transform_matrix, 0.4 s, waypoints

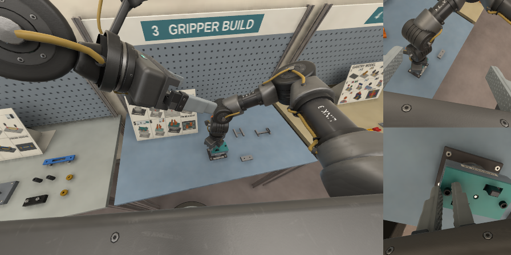R 459 -146 960, 0 0 -100, 60 -80 0, 14. L 335 -18 1450, 32 -74 -59, -88 -47 12, 110. Base. Camera 124 -5 1615, 59 -4 -80, -6 -100 0
right matrix: 0.799 0.601 0.003 0.459 0.601 -0.799 -0.001 -0.146 0.001 0.003 -1.000 0.960; gripper: 0.014
left matrix: 0.361 -0.876 0.319 0.335 -0.478 -0.467 -0.744 -0.018 0.801 0.116 -0.587 1.450; gripper: 0.110
base: 0.000 0.000 0.000

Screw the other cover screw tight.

right matrix: -0.016 1.000 0.003 0.458 1.000 0.016 0.001 -0.145 0.001 0.003 -1.000 0.961
left matrix: 0.360 -0.877 0.319 0.335 -0.478 -0.467 -0.744 -0.017 0.801 0.116 -0.587 1.449
